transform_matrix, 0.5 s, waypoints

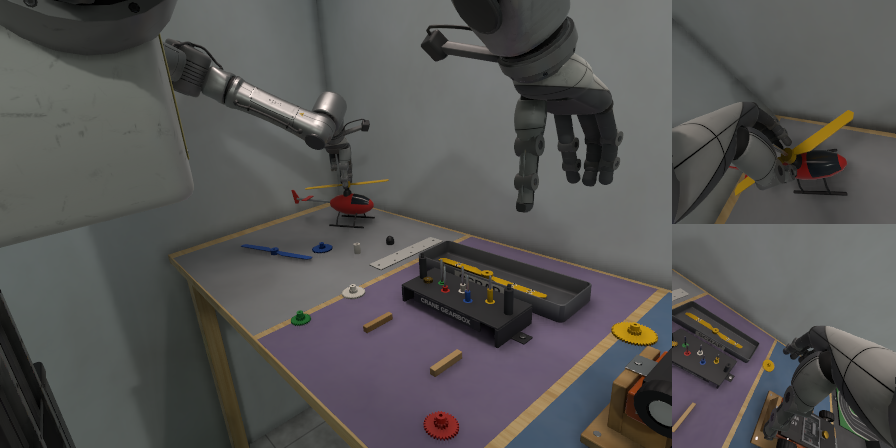R 483 -214 273, 0 0 -100, 100 0 0, 104, tips 9 -10 133, 25 112 135, 7 113 135, -11 113 131. L 679 502 125, 0 0 -100, -60 -80 0, 31, tips 15 -28 134, 25 -75 136, 7 -75 136, -11 -44 65. Base. Camera 37 -474 424, 49 80 -34, 83 -55 -12
right matrix: 0.000 1.000 -0.002 0.483 1.000 0.000 -0.001 -0.214 -0.001 -0.002 -1.000 0.273; gripper: 0.104; thumb: 0.009 -0.010 0.133; index: 0.025 0.112 0.135; middle: 0.007 0.113 0.135; ring: -0.011 0.113 0.131
left matrix: 0.801 -0.599 -0.004 0.679 -0.599 -0.801 0.000 0.502 -0.003 0.002 -1.000 0.125; gripper: 0.031; thumb: 0.015 -0.028 0.134; index: 0.025 -0.075 0.136; middle: 0.007 -0.075 0.136; ring: -0.011 -0.044 0.065
base: 0.000 0.000 0.000

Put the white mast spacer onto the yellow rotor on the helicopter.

right matrix: -0.001 1.000 -0.002 0.483 1.000 0.001 0.000 -0.214 0.000 -0.002 -1.000 0.273
left matrix: 0.801 -0.599 -0.002 0.679 -0.599 -0.801 0.001 0.502 -0.002 0.000 -1.000 0.159; gripper: 0.030; index: 0.025 -0.074 0.136; middle: 0.007 -0.074 0.136; ring: -0.011 -0.044 0.071
